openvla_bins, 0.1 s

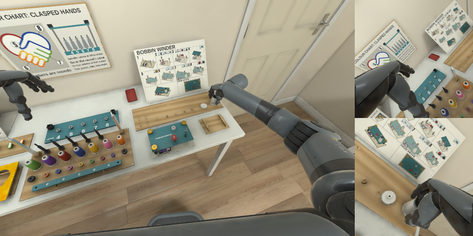R 221 -111 862, 0 61 79, -32 -75 58, 45, tips 17 17 123, 26 77 125, 6 79 125, -13 41 61. L -435 -52 450, -1 62 79, 9 78 -61, 96, tips 17 13 122, 29 -106 123, 6 -107 125, -18 -107 121. Base. Head -5 52. Camera 646, 0 -62 -79

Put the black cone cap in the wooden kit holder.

128 128 128 128 128 128 113 128 128 128 128 128 128 128 127 128 128 128 129 128 128 128 128 128 128 255 128 128 128 128 128 128 128 128 128 128 128 128 128 128 128 128 128
